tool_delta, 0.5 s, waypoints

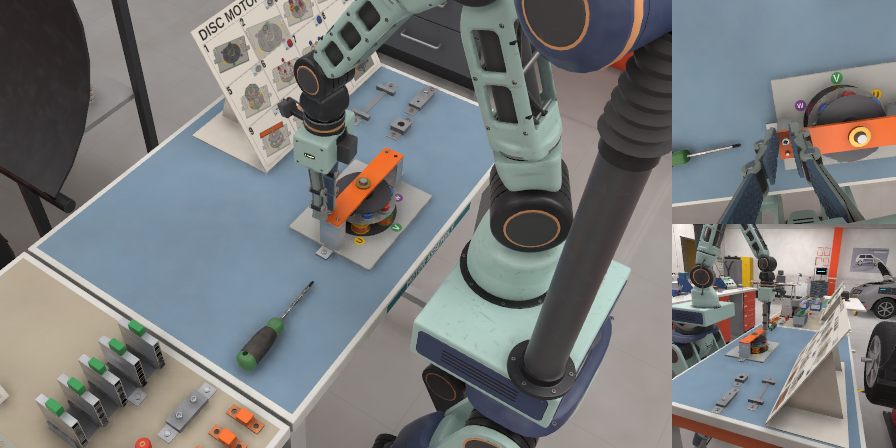R -11 942 887, 0 100 0, 47 0 89, 17. Base. Camera 1039, 1 75 67, 100 -1 0

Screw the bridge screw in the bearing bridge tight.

R496494501500500388500 B500500500
